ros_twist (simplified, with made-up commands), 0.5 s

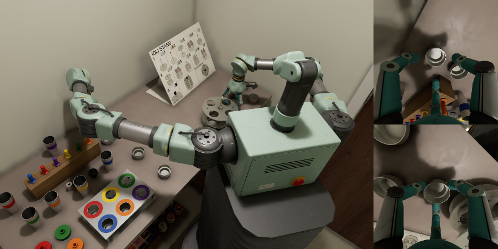R 553 -103 31, 0 -1 -100, -65 76 -1, 50, tips 0 -31 147, 30 17 147, -29 17 147. L 491 602 76, -1 0 -100, 28 -96 0, 74, tips 0 45 147, 39 -22 147, -39 -22 147. Base. Camera -440 409 969, 67 -18 -72, -22 -98 4

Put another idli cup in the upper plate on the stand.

right_twist: {linear: {x: -0.006, y: 0.000, z: 0.124}, angular: {x: 0.00, y: 0.00, z: 0.00}}
right_gripper: {position: 0.034}
right_thumb: {thumb_x: 0.000, thumb_y: 0.011, thumb_z: -0.005}
right_index: {index_x: -0.012, index_y: -0.007, index_z: -0.004}
right_middle: {middle_x: 0.013, middle_y: -0.007, middle_z: -0.004}
left_twist: {linear: {x: 0.000, y: 0.000, z: 0.000}, angular: {x: 0.00, y: 0.00, z: 0.00}}
left_gripper: {position: 0.074}
left_thumb: {thumb_x: 0.000, thumb_y: 0.000, thumb_z: 0.000}
left_index: {index_x: 0.000, index_y: 0.000, index_z: 0.000}
left_middle: {middle_x: 0.000, middle_y: 0.000, middle_z: 0.000}
cmd_vel: {linear: {x: 0.000, y: 0.000}, angular: {z: 0.000}}
